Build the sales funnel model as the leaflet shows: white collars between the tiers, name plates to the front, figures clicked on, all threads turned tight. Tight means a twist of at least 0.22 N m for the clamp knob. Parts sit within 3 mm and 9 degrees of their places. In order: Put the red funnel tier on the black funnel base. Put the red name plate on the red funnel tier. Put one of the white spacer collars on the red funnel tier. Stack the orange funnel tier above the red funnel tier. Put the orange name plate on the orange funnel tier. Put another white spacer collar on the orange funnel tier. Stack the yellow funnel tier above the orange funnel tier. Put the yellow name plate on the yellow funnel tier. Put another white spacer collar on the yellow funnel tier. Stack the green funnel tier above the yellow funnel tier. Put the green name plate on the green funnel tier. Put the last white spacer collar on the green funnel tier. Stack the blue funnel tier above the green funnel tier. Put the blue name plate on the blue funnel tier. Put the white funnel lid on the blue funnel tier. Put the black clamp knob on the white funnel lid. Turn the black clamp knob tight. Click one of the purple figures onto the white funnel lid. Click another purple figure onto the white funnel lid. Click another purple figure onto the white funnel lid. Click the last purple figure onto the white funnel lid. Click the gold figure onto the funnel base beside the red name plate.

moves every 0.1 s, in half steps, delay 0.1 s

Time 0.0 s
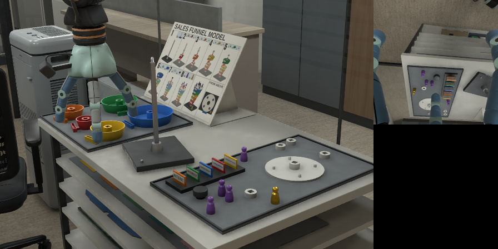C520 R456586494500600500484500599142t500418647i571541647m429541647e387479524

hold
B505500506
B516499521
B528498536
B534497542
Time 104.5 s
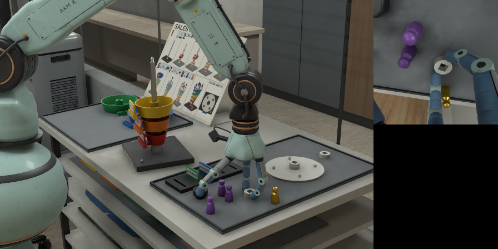C520 R531646536500600500594500533089t500389626i520511649m480511649e479514542

Ri492498498m509497497
Rm509499497
Rm508500497
R500496500
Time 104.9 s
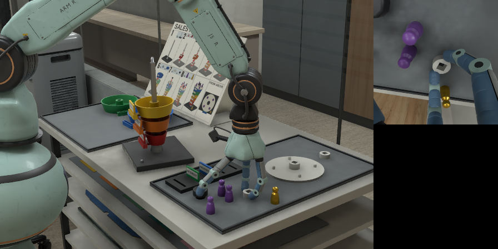C520 R531646536500600500594500533087t500389626i520509649m481509649e479514542

R500474500
R497446503500502500500
R485418518500514500500
R471402536500526500500
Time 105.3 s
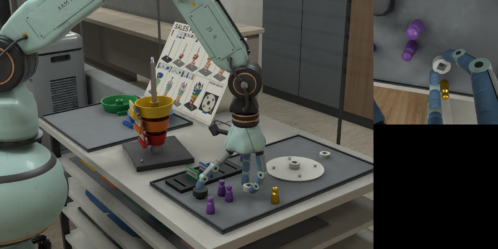C520 R531638536500600501595499531087t500389626i520509649m481509648e473507543

R455398554500540500500
R447402565499550501500
R441402571499554501500
R441404571501554501500
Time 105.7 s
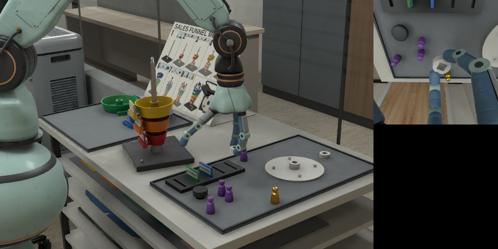C520 R521616548501600499600499500087t500389626i520509649m481509648e455491549

R441406571501554501500
R441406571501554501500
R440404573501556501500
R440404573501556501500
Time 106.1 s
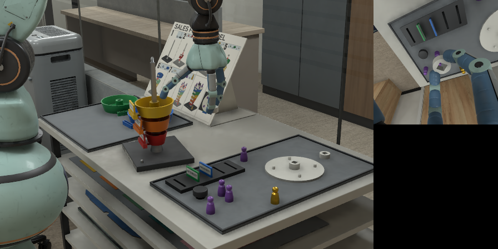C520 R508595563502600499592498461087t500389626i520509649m481509648e435480552

R440404573501556501500
R438408574501556501500
R433422582501558501500
R428442590501560501500
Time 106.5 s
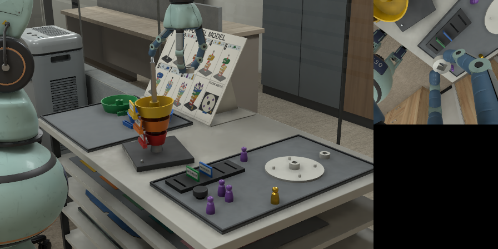C520 R495575579502600499568498427087t500389626i520509649m481509648e419475550

R424470594501560501500
R426492590503556500500
R441508571503542500500
R458512551501530501500
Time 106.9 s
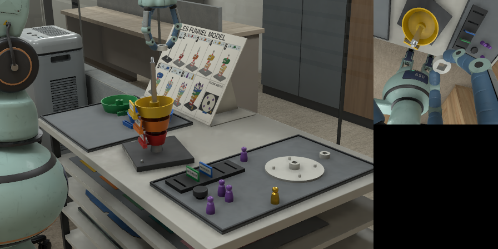C520 R479570598503600499532498405087t500389626i520509649m481509648e414474549

R478510528
R493504510501504501500
hold
R500500500501500501500
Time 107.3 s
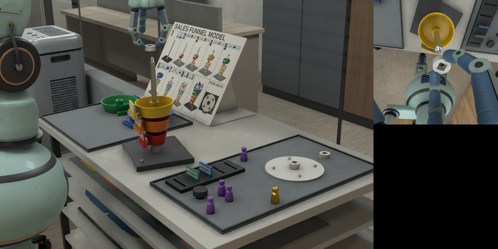C520 R475572603502600499523498403087t500389626i520509649m481509648e415474549

hold
R501502501
R503514506500502497500
R504526510
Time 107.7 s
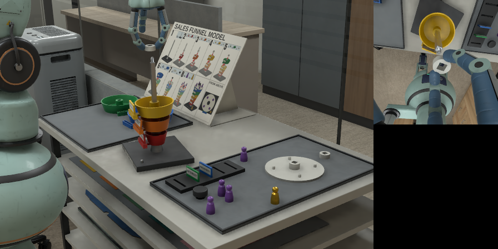C520 R475572603502600499522499403087t500389626i520509649m481509648e415474550

R503530508500502497500
R503528506500502497500
R501524501
R500520500
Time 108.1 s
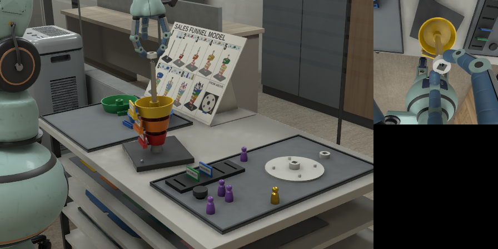C520 R476578605504600499521498402087t500389626i520509649m481509648e418475552

R500516500
R500512500
R500510500
R500510500
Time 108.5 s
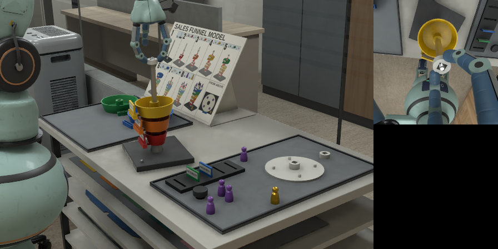C520 R476581605504600499521498402087t500389626i520509649m481509648e419476553

hold
hold
hold
R500514503483500497500
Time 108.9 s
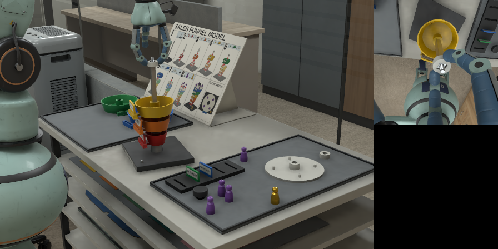C520 R476582605504600499521498402087t500389626i520509649m481509648e419476553

R499532504465502493500
R500544508453502490500
R500550508452502489500
R499562504459500490500
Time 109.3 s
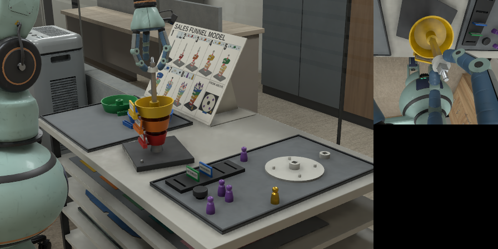C520 R476589605509596473519472406087t500389626i520509649m481509648e428481567

R497576503470500493500
R499574501484500496500
R500560500
R499542499
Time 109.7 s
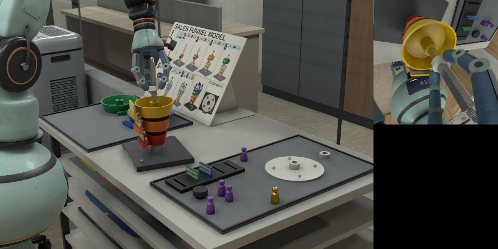C520 R475604605513589455517454413087t500389626i520509649m481509648e434489580

R500526500
hold
hold
hold
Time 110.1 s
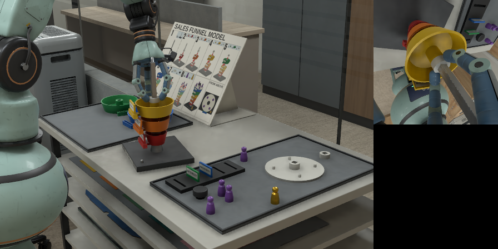C520 R476609605513589456517454413087t500389626i520509649m481509648e436490582

hold
R500502500i505503500m496503499
Ri504502499
Ri504502499m496502499
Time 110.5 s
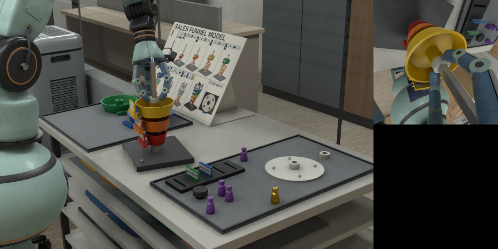C520 R475609605513589456517454413090t500389626i523511649m479511647e436490582

Ri505503500m494503500
Ri505504500m494504500
Ri504504499m495504500
Ri503504499m496504500
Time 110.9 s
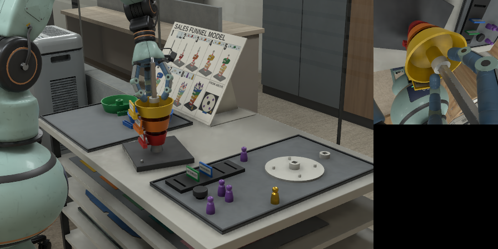C520 R475609605513589456517454413099t500389626i527514648m473514647e436490582

hold
hold
hold
hold
R499478510t500529518i497498499m504498499
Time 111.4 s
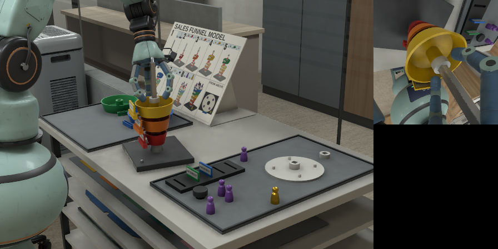C520 R475609605513589456517454413103t500389626i529517647m470517647e436490582

R495458525t500541520
R486452557500498503500
R479462584500492506500t500528505i498499500
R471490603504476513500t500522501
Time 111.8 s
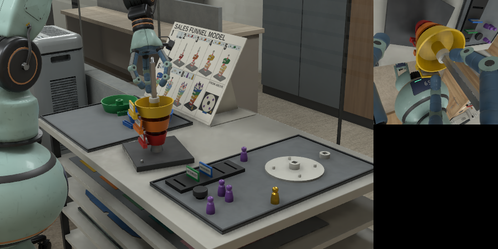C520 R473600616512589457520455413071t500430646i526515646m474515646e433490584

R463520609507460521500t500520500
R458536608511452525500t500517500
R458540608511448525500t500512500
R457542606513448524500t500512500
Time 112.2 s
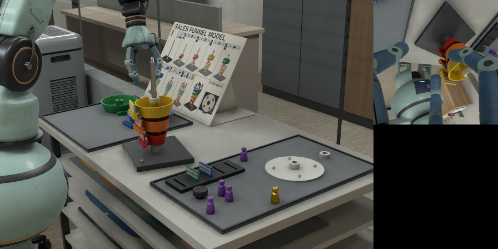C520 R464606640510593466555466423055t500453647i526514647m474515646e432498595

R457542606513448521500t500512500
R458542608514446520500t500512500
R457542609514446520500t500502500i499500500m501499500
R457542609516446518500t500507498i488493496m512493496
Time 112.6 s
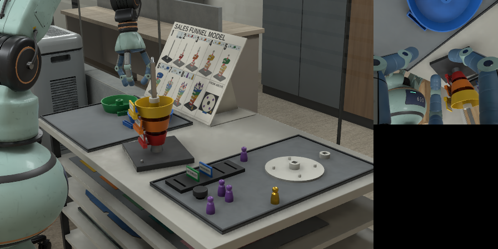C520 R455615663507597477584482449046t500466647i525514647m474515646e430508607

R457544609516446515500t500505500i500501500m500500501
R458544608517444514500t500510498i491495497m509495497
R460542606517444511500t500502501i506504502m494504502
R461540602517448508500
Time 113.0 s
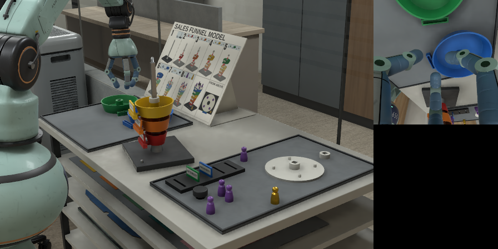C520 R445623687503599490599495486032t500473645i519511645m481511645e427522618

R464536594516452507500
R472530574513462507500
R481522551510474504500
R490512527507486501500i501500500
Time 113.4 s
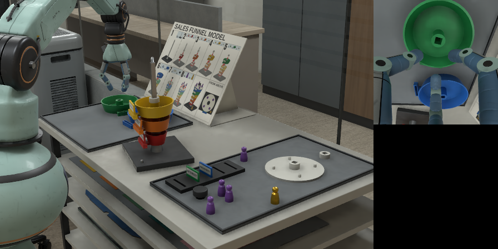C520 R439630703500600498599500513043t500471647i525515647m475515647e424535625

hold
hold
hold
R500526503
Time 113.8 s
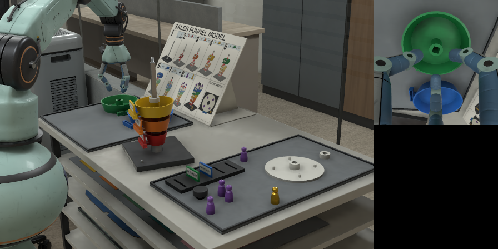C520 R438630704500600500599500516043t500471647i526515647m474515647e424535625

R499552504
R500560503
R500552500
R499532499
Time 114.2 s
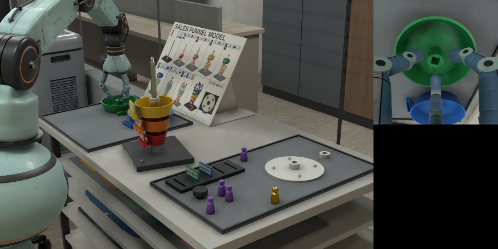C520 R438641705500600500599500516043t500471647i526515647m474515647e424542627

R500510500
hold
hold
Rt500505500i495497500m504497500
hold
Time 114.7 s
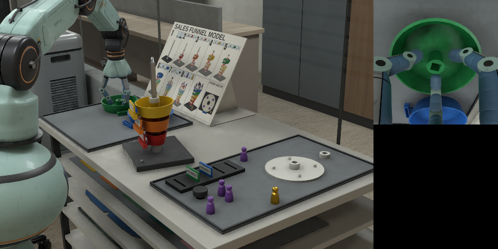C520 R438643705500600500599500516042t500471647i525515647m475515647e424543627

Rt500505500m504497500
Rt500505500i495497500m505497500
Rt500505500i495497500m505498500
Rt500505500i495497500m505498500
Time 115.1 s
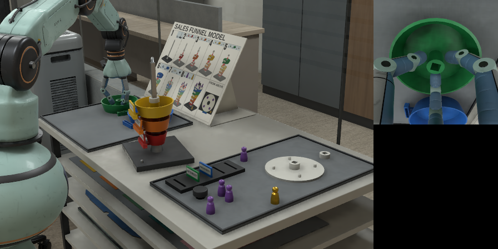C520 R438643705500600500599500516028t500478647i519511647m480511647e424543627

Rt500505500i495497500m505497500
Rt500503500i495497500m505497500
Rt500505498i493496497m506496497
Rt500516492i479488487m520488488
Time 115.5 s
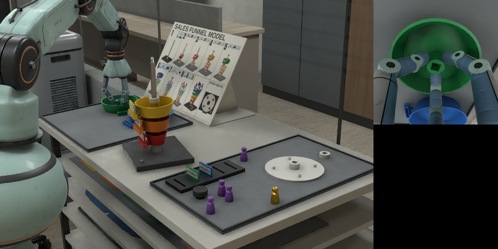C520 R438642705500600500599500516023t500481647i516509648m483510648e424543627

Rt500526484i468482475m531482476
Rt500529482i466480471m534481472
Ri467480472
Rt500525485i470481476m531482476
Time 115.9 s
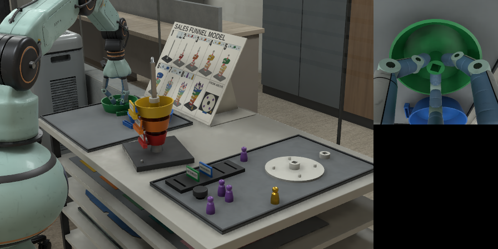C520 R438643705500600500599500516019t500482646i515509646m484509646e424543627

Rt500519489i476485483m525486483
Rt500519490
hold
R500486500
R500464500
R503438489501504501500
R510414470500512500500t500521489i474484482m527486482
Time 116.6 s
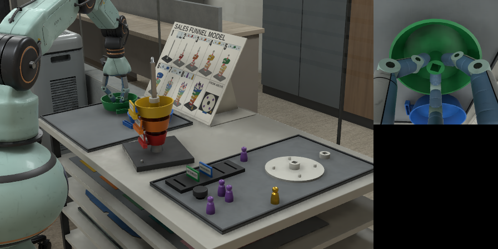C520 R438638705500600500599500516020t500482646i515509646m484509646e424537626

R519408449500524500500t500524486i471482478m530484478
R528412426500536500500t500526484i469480474m532482474
R532418414499540501500t500527483i467480472m534481473
R533420409497542500500
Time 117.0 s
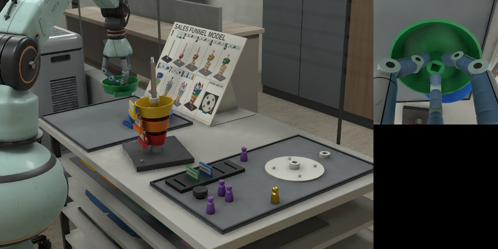C520 R443619692500600501600500495019t500482646i515509646m484509646e427515614

R533420409497544500500i467480473
R532420411497542500500
R533418409499542501500
R533420409499544501500
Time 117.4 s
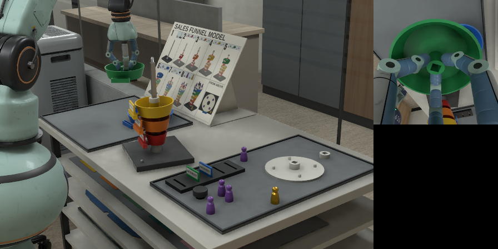C520 R450602673500600501594500465019t500483646i515509646m485509646e428497596

R535420408497544500500
R532422411497542500500
R533420409497542500500
R533420409497542500500
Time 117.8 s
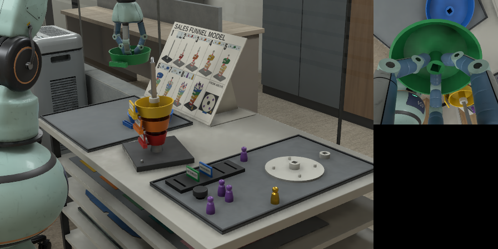C520 R457585653500600501578500437019t500483646i515509646m485509646e426485578

R536428406497544500500
R539436401497546500500
R540450394497548500500
R540466388497548500500
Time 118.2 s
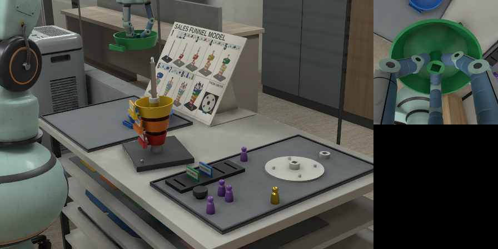C520 R465570633500600500553500415019t500483646i515509646m485509646e421477561

R539484389497546500500
R540500394497542500500
R535510411497534500500
R526512433497526500500
